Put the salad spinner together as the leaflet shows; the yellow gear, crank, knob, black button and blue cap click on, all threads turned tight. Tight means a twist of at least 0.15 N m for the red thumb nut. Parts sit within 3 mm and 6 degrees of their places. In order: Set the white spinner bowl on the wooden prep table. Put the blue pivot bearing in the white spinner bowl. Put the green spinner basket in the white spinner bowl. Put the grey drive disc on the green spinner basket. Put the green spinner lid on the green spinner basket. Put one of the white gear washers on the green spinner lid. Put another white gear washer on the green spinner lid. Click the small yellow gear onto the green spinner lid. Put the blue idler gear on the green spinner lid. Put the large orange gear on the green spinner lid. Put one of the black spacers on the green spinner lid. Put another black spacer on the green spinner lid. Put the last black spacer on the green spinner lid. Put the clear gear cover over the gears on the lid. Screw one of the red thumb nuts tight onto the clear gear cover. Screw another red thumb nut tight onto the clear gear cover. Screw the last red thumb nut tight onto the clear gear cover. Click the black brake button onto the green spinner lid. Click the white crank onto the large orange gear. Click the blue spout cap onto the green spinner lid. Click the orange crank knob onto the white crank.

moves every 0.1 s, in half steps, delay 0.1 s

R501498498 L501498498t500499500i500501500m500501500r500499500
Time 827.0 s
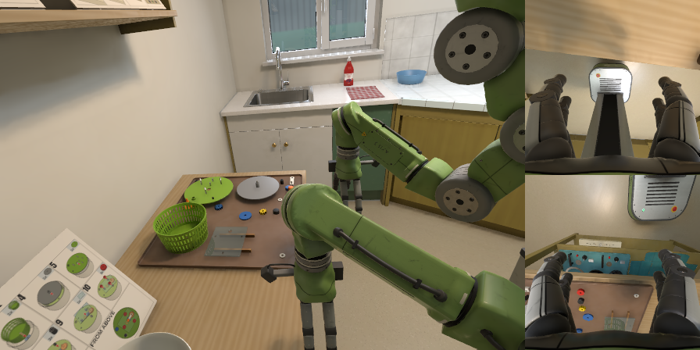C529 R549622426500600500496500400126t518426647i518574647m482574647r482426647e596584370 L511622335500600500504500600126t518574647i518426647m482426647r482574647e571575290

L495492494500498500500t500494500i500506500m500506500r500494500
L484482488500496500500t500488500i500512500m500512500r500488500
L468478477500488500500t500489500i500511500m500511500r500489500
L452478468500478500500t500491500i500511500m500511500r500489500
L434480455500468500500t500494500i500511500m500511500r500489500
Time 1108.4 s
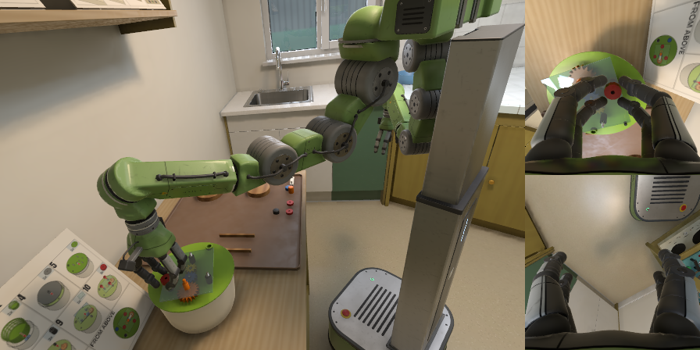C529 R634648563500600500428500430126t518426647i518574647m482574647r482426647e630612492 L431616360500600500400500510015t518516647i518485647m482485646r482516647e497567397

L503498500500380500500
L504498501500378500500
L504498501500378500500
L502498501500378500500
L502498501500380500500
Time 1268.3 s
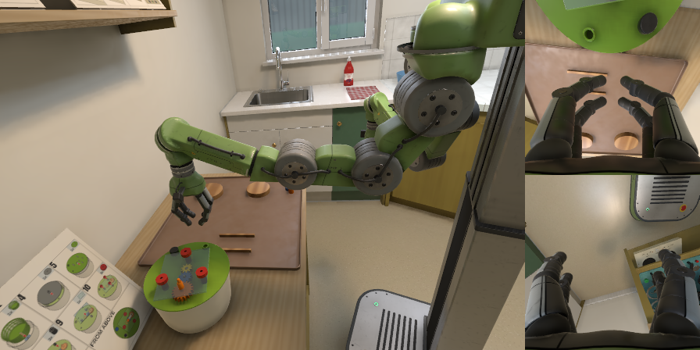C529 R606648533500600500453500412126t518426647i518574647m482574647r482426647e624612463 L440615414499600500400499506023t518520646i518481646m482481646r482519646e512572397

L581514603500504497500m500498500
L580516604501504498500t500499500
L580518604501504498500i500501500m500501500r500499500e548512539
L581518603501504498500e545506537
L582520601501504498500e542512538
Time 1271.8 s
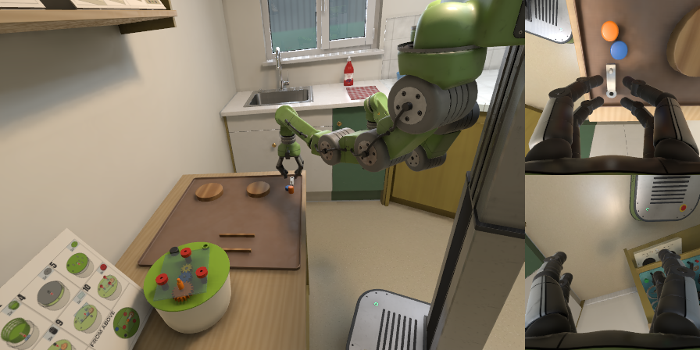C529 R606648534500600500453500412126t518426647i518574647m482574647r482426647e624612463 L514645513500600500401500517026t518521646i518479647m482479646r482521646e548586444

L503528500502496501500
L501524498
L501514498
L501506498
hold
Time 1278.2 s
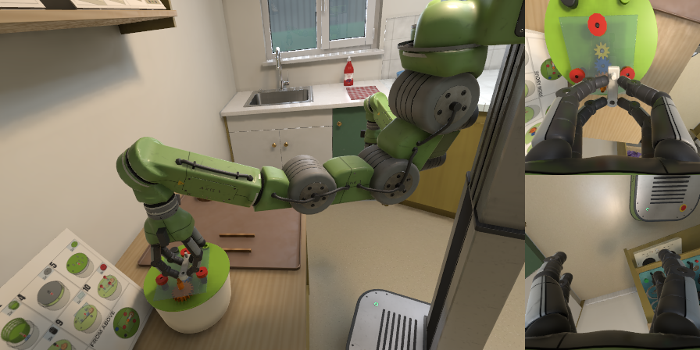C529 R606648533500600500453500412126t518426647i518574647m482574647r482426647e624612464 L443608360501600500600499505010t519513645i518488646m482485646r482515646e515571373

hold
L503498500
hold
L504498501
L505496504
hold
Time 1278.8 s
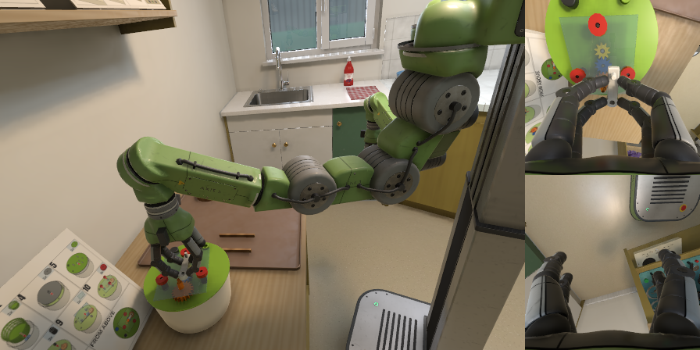C529 R606648533500600500453500412126t518426647i518574647m482574647r482426647e624612464 L444607360500600499600500505010t519513645i518488646m482485646r482515646e515571373

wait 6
L504498501
hold
L499498502
L493498503
L490500503
L490500503
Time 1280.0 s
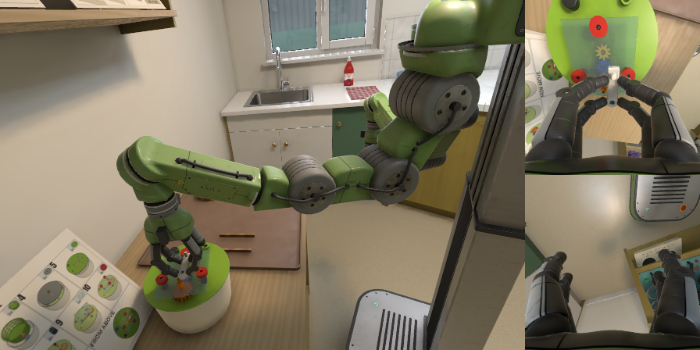C529 R606648533500600500453500412126t518426647i518574647m482574647r482426647e624612464 L443607360500600499600500505010t519513645i518488646m482485646r482515646e514571373

L492500504e494496501
L493500503500498503500e496496499
L494500501e496496499
L494500501502500501500e496496499
Le497494500
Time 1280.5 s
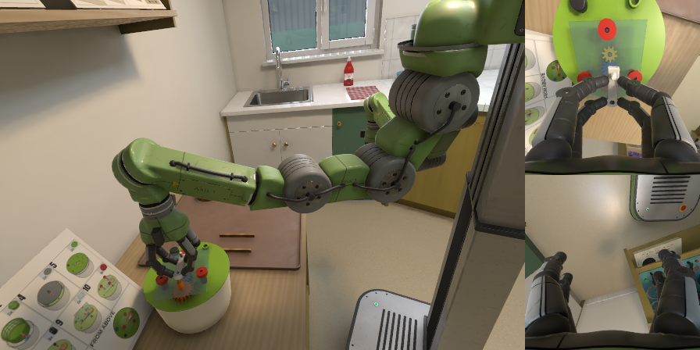C529 R606648533500600500453500412126t518426647i518574647m482574647r482426647e624612464 L440608361500600500600500506010t519513645i518488646m482485646r482515646e512570373

L499502502t499482491i501527486m501528486r501473486
L502506501i501527486m501528486r501473486
L503508502i501527486m501528486r501473486e503500502
L504508501i501526486m501528486r501473486e504498501
Re500502500 L503508500i501526486m501528486r501473486e503498502
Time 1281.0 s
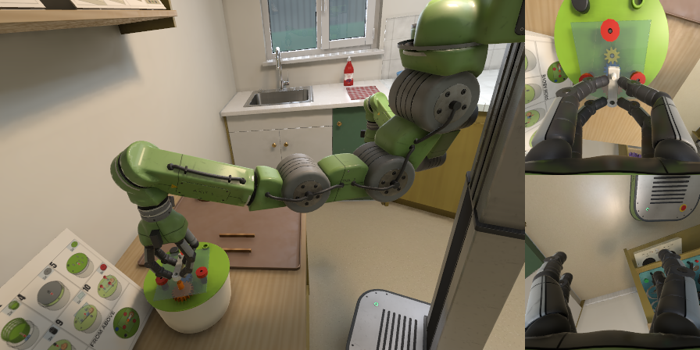C529 R606648533500600500453500412126t518426647i518574647m482574647r482426647e624612464 L439610361500600500600500506010t518514645i518488646m482485646r482515645e512570373

L503508500i501526486m501528486r501473487
L504508501
L503508500
L503510500
L503510500
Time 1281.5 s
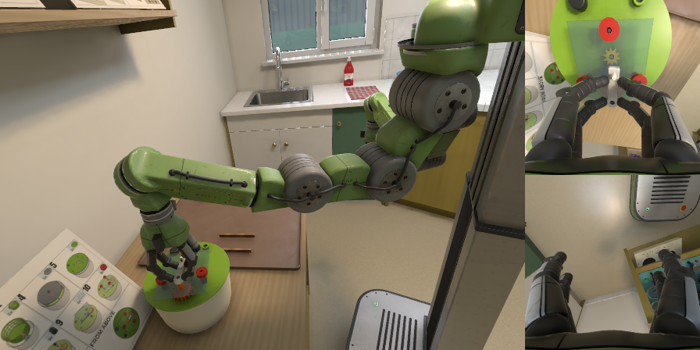C529 R606648533500600500453500412126t518426647i518574647m482574647r482426647e624612464 L439612361500600500600500506010t518514645i518488646m482485646r482515645e513571374

L503510502
L503498500
hold
hold
hold
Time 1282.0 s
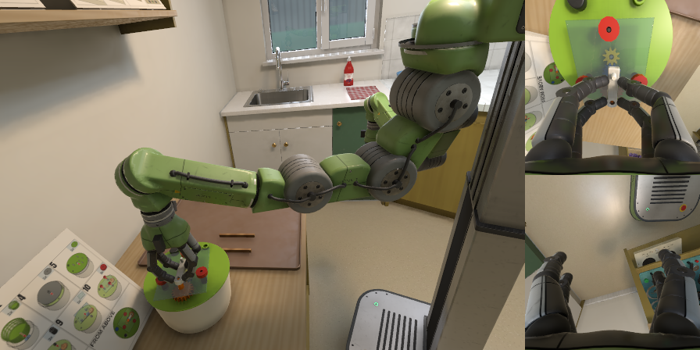C529 R606648533500600500453500412126t518426647i518574647m482574647r482426647e624612464 L439613361500600500600500506010t518514645i518488646m482485646r482515645e513571374

hold
hold
hold
L502506501
L502514501
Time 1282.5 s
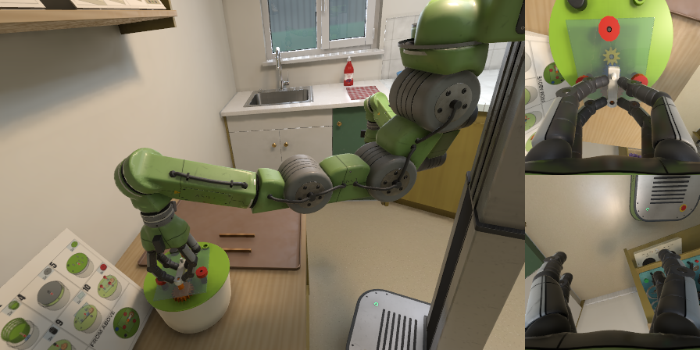C529 R606648533500600500453500412126t518426647i518574647m482574647r482426647e624612464 L439613361500600500600500506010t518514645i518488646m482485646r482515645e513571373

L504518501
L504522501
L503524500
L503524500
hold
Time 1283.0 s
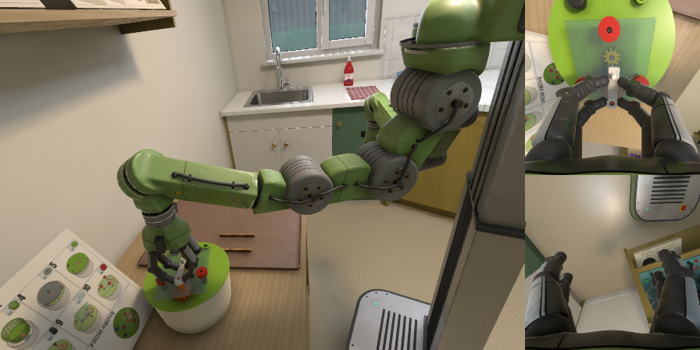C529 R606648534500600500453500412126t518426647i518574647m482574647r482426647e624612464 L439614361498600499600502506010t518513645i518488646m482485645r482515645e513572374

hold
L502518497
L502510497
L502504497
L504498498
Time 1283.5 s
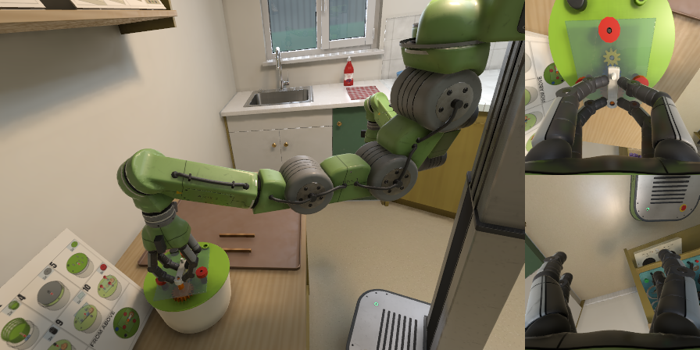C529 R606648534500600500453500412126t518426647i518574647m482574647r482426647e624612464 L439613362499600500600501506010t518513645i518488646m482485645r482515645e513572374

L504498498
L503498500
hold
hold
Lt500491496i500514494m500515494r500486494
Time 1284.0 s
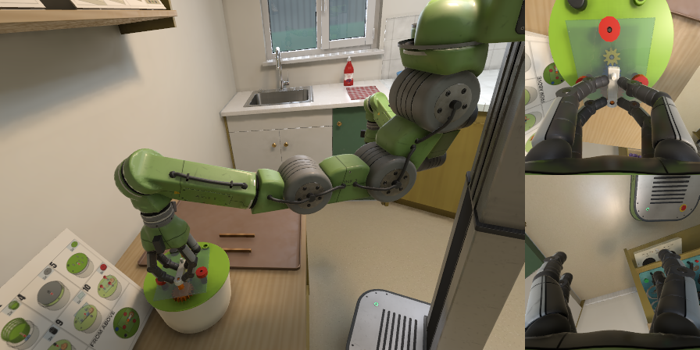C529 R606648533500600500453500412126t518426647i518574647m482574647r482426647e624612464 L439613361500600500600500506010t518513645i518488646m482485646r482515645e513571374

Lt500499500i500501500m500501500r500499500
Lt500501500i500499500m500499500r500501500
Lt500501500i500499500m500499500r500501500
Lt500502500i500499500m500499500r500502500
Lt500502500i500498500m500498500r500502500
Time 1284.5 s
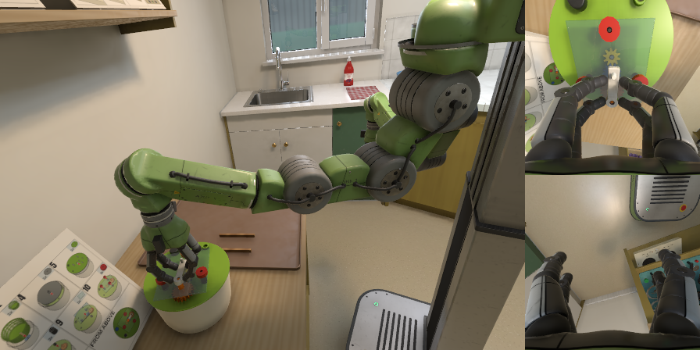C529 R606648533500600500453500412126t518426647i518574647m482574647r482426647e624612464 L439613361500600500600500506014t518516646i518485646m482483646r482517646e513571374

Lt500503500i500497500m500497500r500503500
Li500496500r500502500
Lt500502500i500495500r500502500
Lt501502500m500499500
L504490501m500499500
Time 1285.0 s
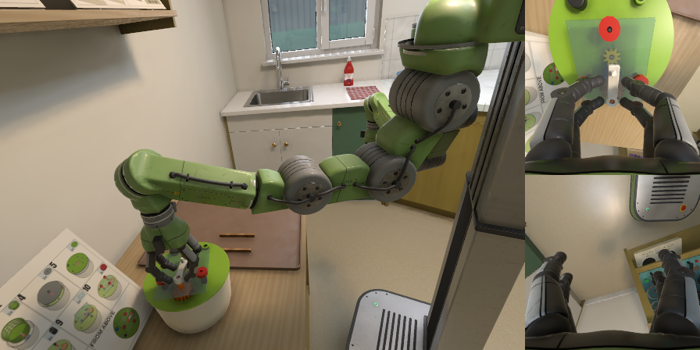C529 R606648533500600500453500412126t518426647i518574647m482574647r482426647e624612464 L439613361500600500600500506023t518520646i518481646m482480646r482520646e513571374

L503476500
L507462510t500505500i500495500m500495500r500505500
Re500502500 L515450528500502500500i500495500e509458514
L528456550498516499500
L539470572500536500500
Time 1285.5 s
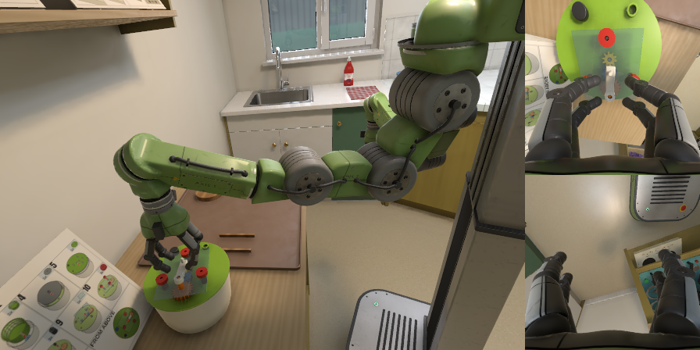C529 R606647533500600500453500412126t518426647i518574647m482574647r482426647e624612464 L441605365499600500600501504033t518525646i518475646m482475646r482524646e514567375

L546490590501552498500
L549500597501560498500
L549508597500562497500
Re500502500 L550512595500564497500e546498538
Re499504502 L548514594501564498500e545500537
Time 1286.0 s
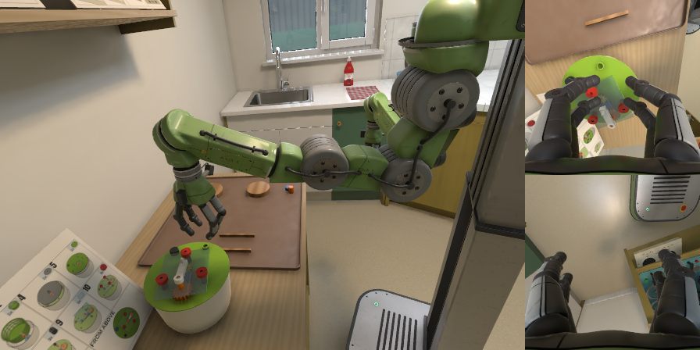C529 R606648533500600500453500412126t518426647i518574647m482574647r482426647e624612464 L452604388499600500591500457035t518525646i518474646m482474646r482525646e524566385

L548516594501562498500
L548518594500562500500
L548518594500562500500e531524532
L549520592501560498500e527526531
L548522591501560498500e522524531
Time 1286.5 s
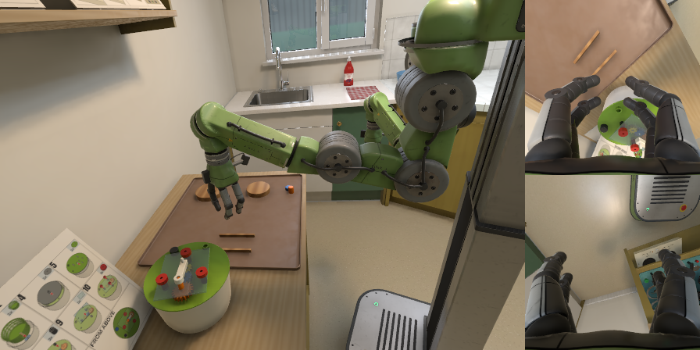C529 R606648534500600500453500412126t518426647i518574647m482574647r482426647e624612464 L464608412499600500554500416035t518525646i518474646m482474646r482525646e535568394

L546522590501560498500e521518530
Re500496500 L546524590501562498500
L548524591501562498500
L548526591501562498500
L548526591502560501500
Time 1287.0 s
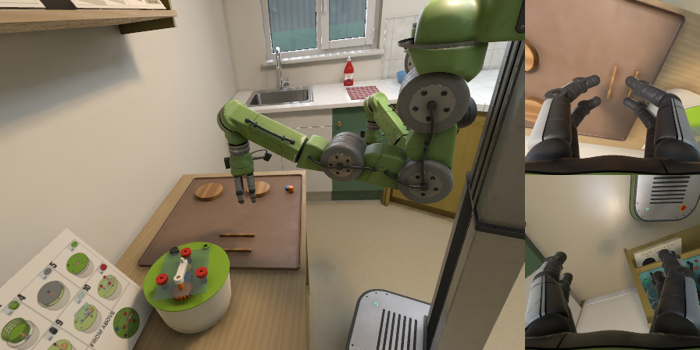C529 R606648533500600500453500412126t518426647i518574647m482574647r482426647e624612464 L475615436500600500501500400035t518525646i518474646m482474646r482525646e541573402

L546526590502560501500
L546528590500560500500
L545528589501560498500
L547530588503562500500
L546530587503562500500
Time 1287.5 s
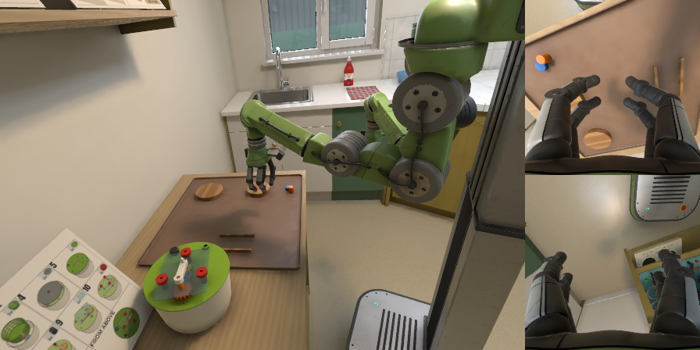C529 R606648534500600500453500412126t518426647i518574647m482574647r482426647e624612464 L487622460500600499449499414035t518525646i518474646m482474646r482525646e544576411

L546530587502560501500
L546532587502560501500
L546534587503560500500
L544536586503562500500
L542538582503554500500e505496548
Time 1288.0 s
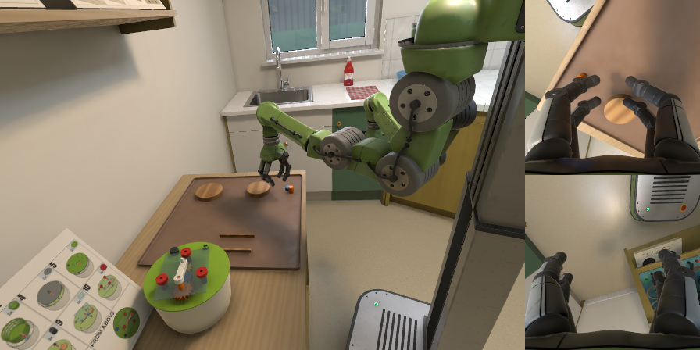C529 R606648534500600500453500412126t518426647i518574647m482574647r482426647e624612464 L498631484500600499411500454035t518525646i518474646m482474646r482525646e545577423

L538538577503540500500
L535536567504524501500
L527536554
L519530536
L509522519502498501500
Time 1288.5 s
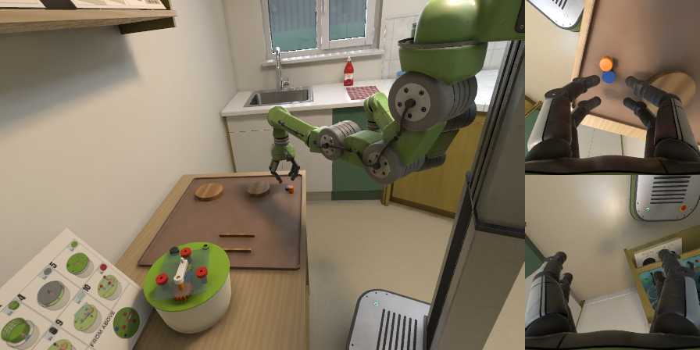C529 R606648534500600500453500412126t518426647i518574647m482574647r482426647e624612464 L507641502500600499402500479035t518525646i518474646m482474646r482525646e546577435

L504514505
hold
L500498497
hold
hold
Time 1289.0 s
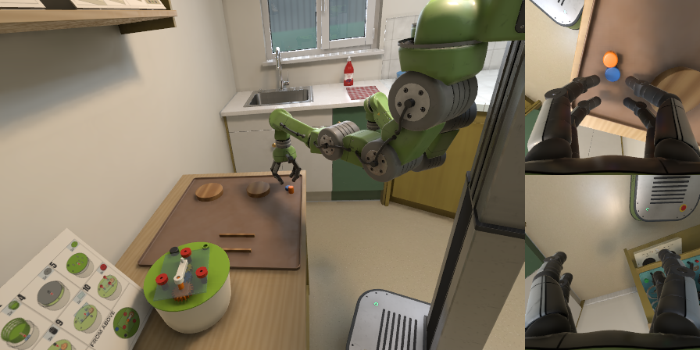C529 R606648534500600500453500412126t518426647i518574647m482574647r482426647e624612464 L508644504500600500402500478035t518525646i518474646m482474646r482525646e546578437

hold
hold
hold
L498500496
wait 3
L501506498
L502518497
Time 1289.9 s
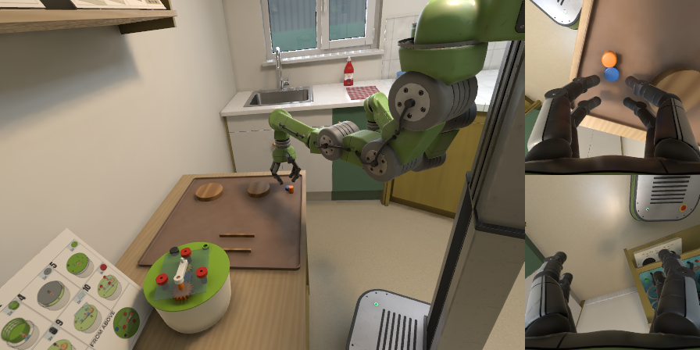C529 R606648534500600500453500412126t518426647i518574647m482574647r482426647e624612464 L508644504500600500402500478035t518525646i518474646m482474646r482525646e546578437

L502526497
L502530497
L501522498
L500516497
L500506497
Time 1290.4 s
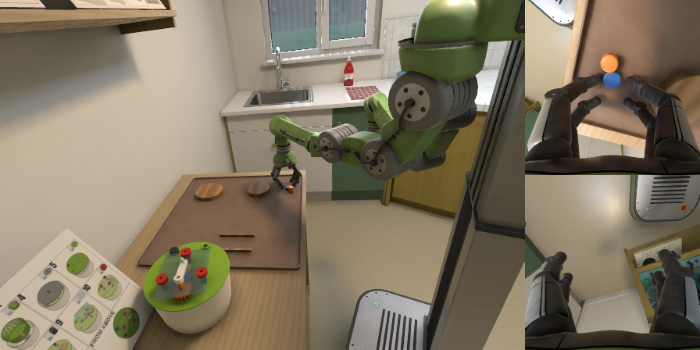C529 R606648534500600500453500412126t518426647i518574647m482574647r482426647e624612464 L508650504500600500402500478035t518525646i518474646m482474646r482525646e546580437

hold
hold
Lt500499500i500502500m500502500r500498500
Lt500496500i500505500m500504500r500496500
Lm500504500
Lt500497500i500505500m500504500r500496500
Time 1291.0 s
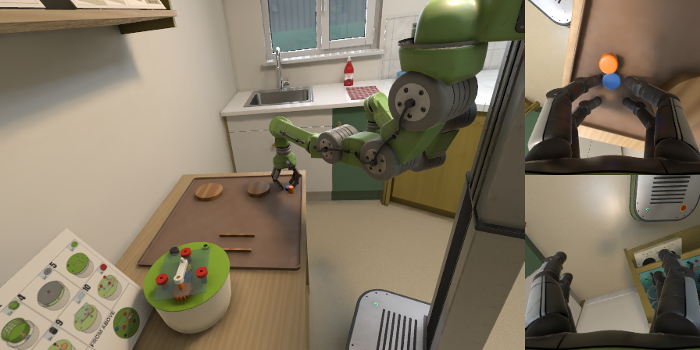C529 R606648534500600500453500412126t518426647i518574647m482574647r482426647e624612464 L508651504500600500402500478030t518523646i518477646m482477646r482523646e546581437

Lt500497500i500505500m500504500r500496500
Lt500497500i500505500m500504500
Lt500501500i500499500m500504500r500496500
Li500499500m500504501
Lm500504500r500497500
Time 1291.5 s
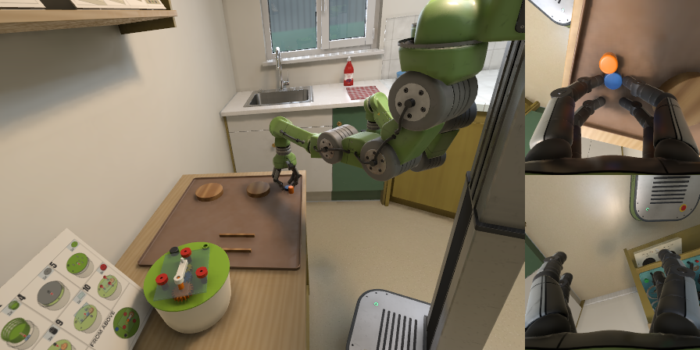C529 R606648534500600500453500412126t518426647i518574647m482574647r482426647e624612464 L508651504500600500402500478026t518522646i518480647m482482646r482518646e546581437

Lm500505500r500496501
Lt500501501m500506500
Lm500505500r500496501
Lm500505500r500494500
Lm500506500r500494500
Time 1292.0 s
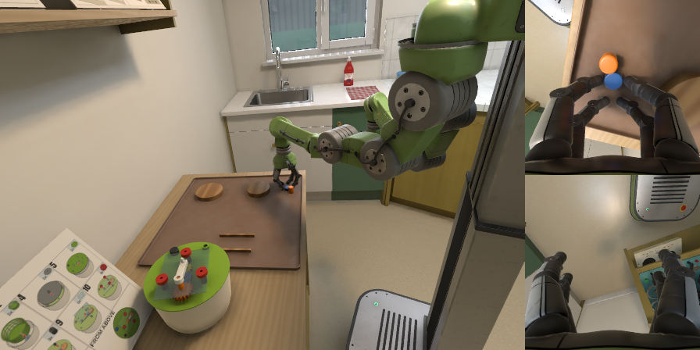C529 R606648534500600500453500412126t518426647i518574647m482574647r482426647e624612464 L508651504500600500402500478027t518523647i518480647m482490647r482513647e546581437

Lm500505500r500494500
Lt500498499i500501499m500502499r500496499
Lt500493498i500508498m500506497r500493497
Lt500497500i500503500m500503500r500496500
Lt500499500i500501500m500502499r500498499
Lt500495498i500507497m500508496r500491496
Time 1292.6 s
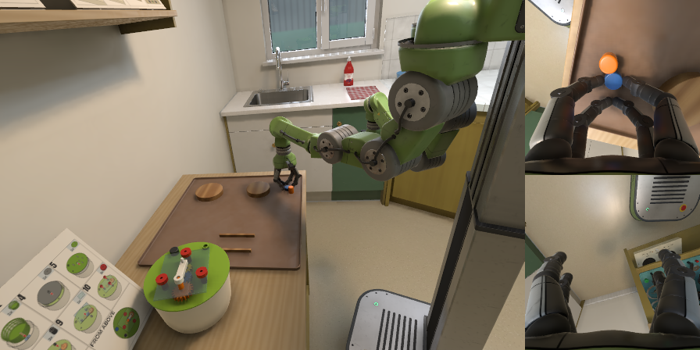C529 R606648534500600500453500412126t518426647i518574647m482574647r482426647e624612464 L508651504500600500402500478024t518521647i518481647m482494647r482507647e546581437

Lt500491496i500514494m500514492r500485492
Lt500489496i500516494m500517492r500483491
Lm500516492
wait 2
L502488497
L501476496
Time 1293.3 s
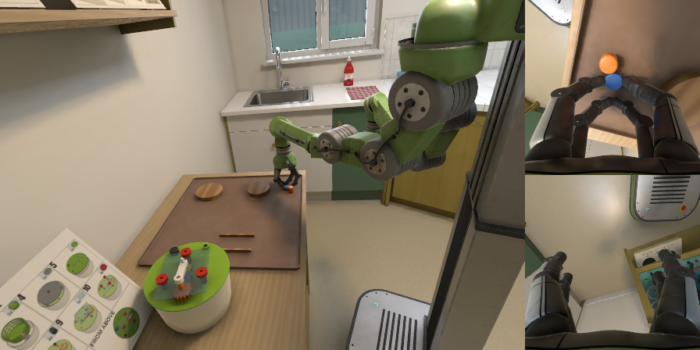C529 R606648534500600500453500412126t518426647i518574647m482574647r482426647e624612464 L508651504500600500402500478021t518520646i518482646m482495646r482506646e546581437

L495456489
L486440478
L473430456
Re499502502 L460428432e492474460
Re499504502 L447434413e489474450
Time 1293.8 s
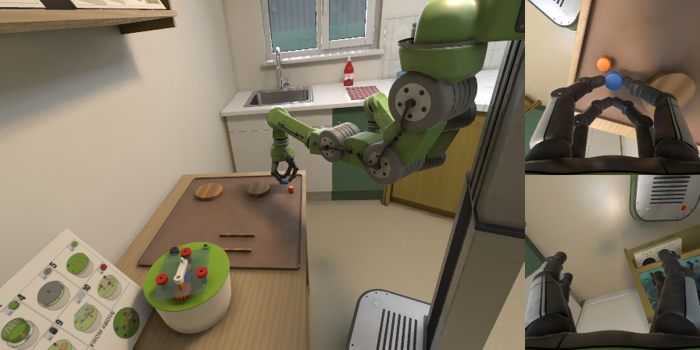C529 R606648534500600500453500412126t518426647i518574647m482574647r482426647e624612464 L505640499500600501402500478021t518520646i518482646m482495646r482506646e546578433

L440442402
L436452397
L434458396
L434464393
L433466390
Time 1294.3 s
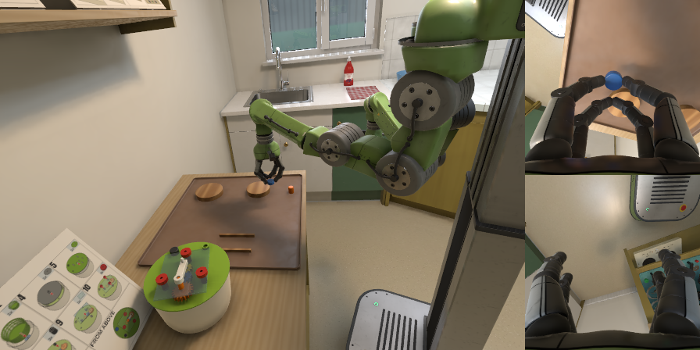C529 R606648534500600500453500412126t518426647i518574647m482574647r482426647e624613464 L490625476500600501402500478021t518520646i518483646m482495646r482506646e543573419

L432470389
L432476389
L432480389
L432480389e470500463
L432482389499500502500
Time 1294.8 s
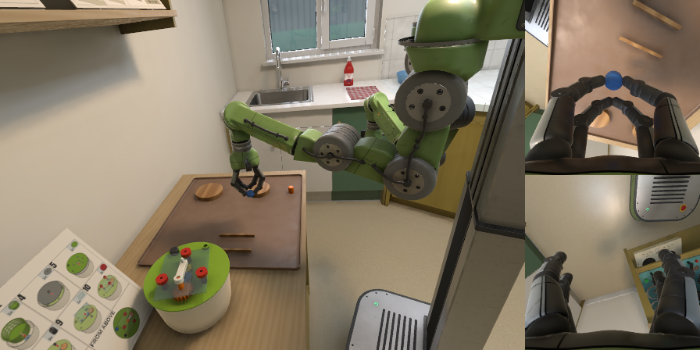C529 R606648534500600500453500412126t518426647i518574647m482574647r482426647e624613464 L473618448500600501402500478021t518520646i518483646m482495646r482506646e537569408

L432486392
L433488390
L432492392
L440496402
Re501494498 L447498413e459500471
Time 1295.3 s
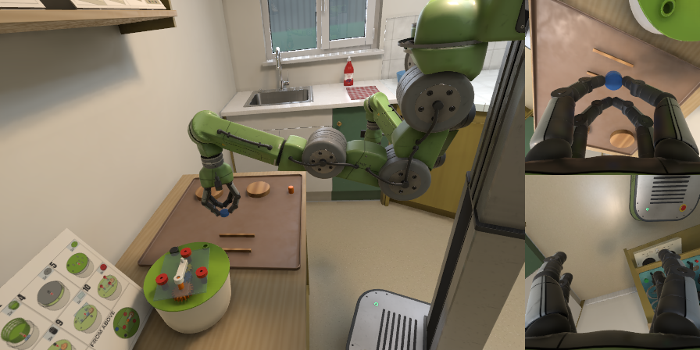C529 R606648533500600500453500412126t518426647i518574647m482574647r482426647e624613464 L455615419500600501402500478021t518520646i518483646m482495646r482506646e528567398

L459502431e466506475
L469506448e474504481
L482510467e487502488
L491508481
L499504494
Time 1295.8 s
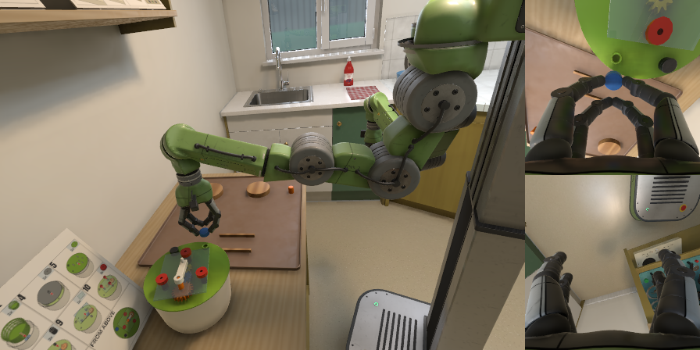C529 R606648533500600500453500412126t518426647i518574647m482574647r482426647e624612464 L444617403500600501402501478021t518520646i518483646m482495646r482506646e520567392

hold
hold
hold
hold
L503500502
hold
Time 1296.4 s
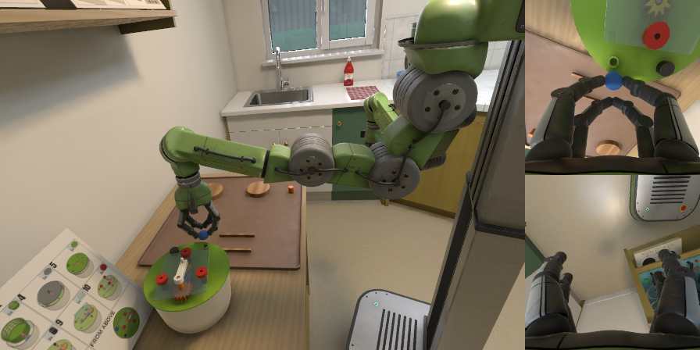C529 R606648533500600500453500412126t518426647i518574647m482574647r482426647e624612464 L444617402500600500402500478021t518520646i518483646m482495646r482506646e520567392

hold
hold
L503498500
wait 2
L503498500
hold
L504498498
L503498492
L504498488
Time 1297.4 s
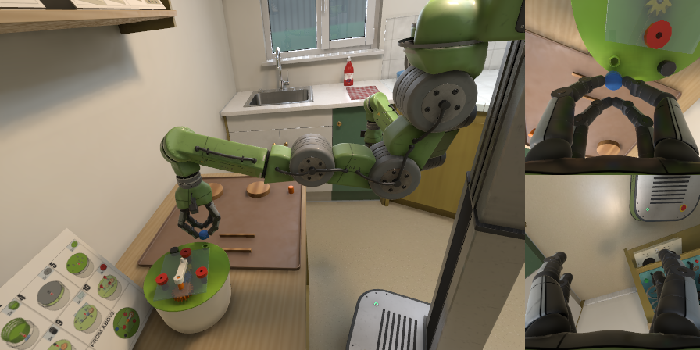C529 R606648533500600500453500412126t518426647i518574647m482574647r482426647e624612464 L444617402500600500402500478021t518520646i518483646m482495646r482506646e520567392

L504500488
L505500489
L504500488
L504500488
L504500488
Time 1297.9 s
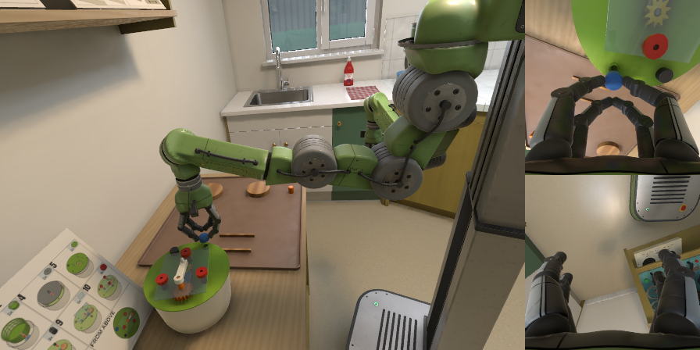C529 R606648533500600500453500412126t518426647i518574647m482574647r482426647e624612464 L445618399500600500402500478021t518520646i518483646m482495646r482506646e521568391

L505500489
L505500489
L504500491
hold
L502500497
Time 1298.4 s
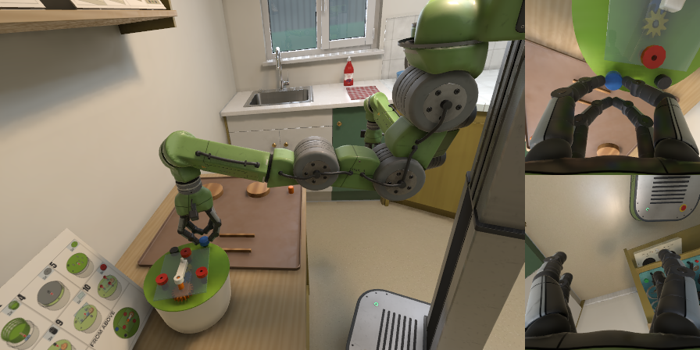C529 R606648533500600500453500412126t518426647i518574647m482574647r482426647e624612464 L445618396500600500402500478021t518520646i518483646m482495646r482506646e521568390

L502504497
L503508500
L503510500
L503510500
L501510498
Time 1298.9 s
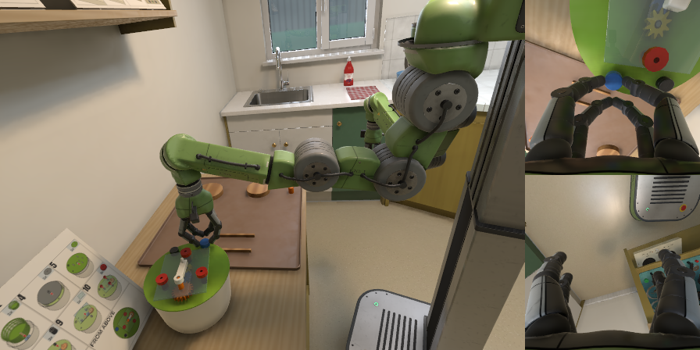C529 R606648533500600500453500412126t518426647i518574647m482574647r482426647e624612464 L445620396500600500402500478021t518520646i518483646m482495646r482506646e522569389

L503510500
hold
hold
hold
Lt500494498i500507498m500508496r500491496
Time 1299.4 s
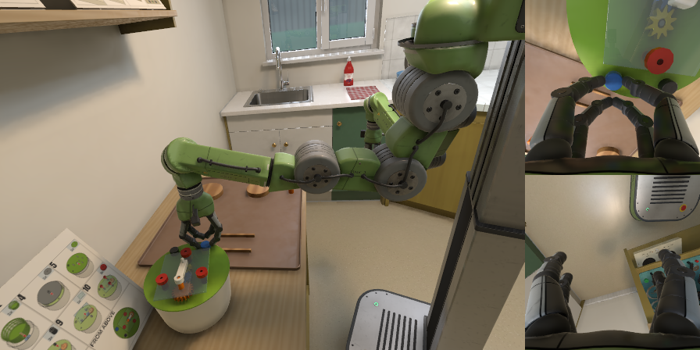C529 R606648533500600500453500412126t518426647i518574647m482574647r482426647e624612464 L445622396500600500402500478021t518520646i518483646m482495646r482506646e522571389

Lt500501500i500501500m500501500r500499500
Li500499500m500499500r500501500
Lt500501500i500499500m500499500r500502500
Lt500502500i500498500m500498500r500502500
Lt500503500i500497500m500498500r500502500
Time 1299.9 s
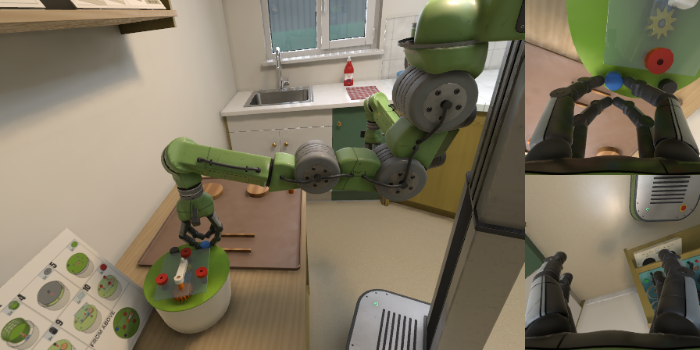C529 R606648533500600500453500412126t518426647i518574647m482574647r482426647e624612464 L445622396500600500402500478025t518522646i518481646m482493646r482508647e522571389

Lt500507500i500493500m500489500r500510500
Lt500505500i500494500m500484500r500515500
Lt500501500i500497500r500514500
Lt500498500i500501500
L500494500t500496500i500501500m500496500
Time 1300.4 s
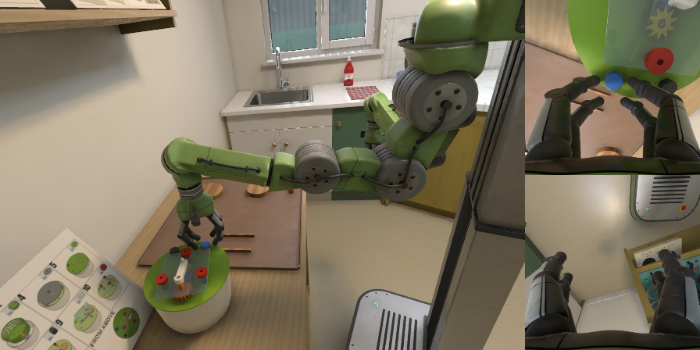C529 R606648533500600500453500412126t518426647i518574647m482574647r482426647e624612464 L445622396500600500402500478037t518528646i518475646m482478647r482522647e522571389

L500482500
L502476501t500496500i500504500m500505500r500494500
L499476502t500496500m500505500r500494500
L499484502t500496500i500504500m500505500
L502490501t500496501i500504501m500505500r500494500
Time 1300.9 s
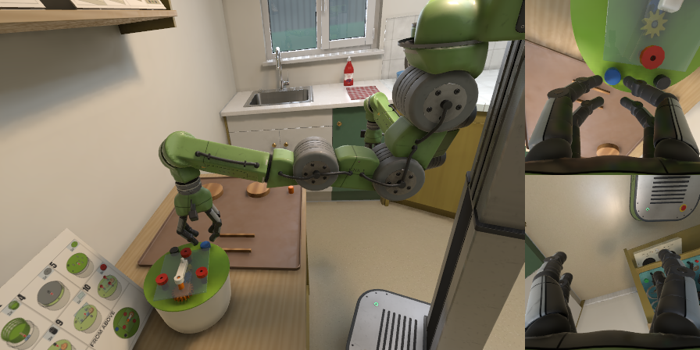C529 R606648533500600500453500412126t518426647i518574647m482574647r482426647e624612464 L445618397500600500402500478027t518522646i518479646m482480647r482520647e521568389

Lt500496500i500504500m500505500r500494500
Lt500495500i500505500m500505500r500494500
Lt500495500i500505500m500505500r500494500
Lt500495500i500505500m500505500r500494500
Lt500495500i500505500m500505500r500494500
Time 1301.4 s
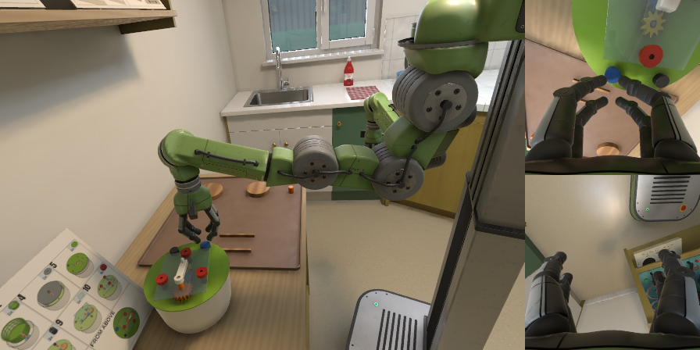C529 R606648533500600500453500412126t518426647i518574647m482574647r482426647e624612464 L445617397500600500402500478014t518514647i518485647m482487647r482512647e521568390

Lt500495500i500505500m500505500r500494500
Lt500495500i500505500m500505500r500495500
L501504498t500495500i500505500m500505500
L501512498t500495500i500505500m500505500
L502516501t500499500i500502500m500503499r500496499
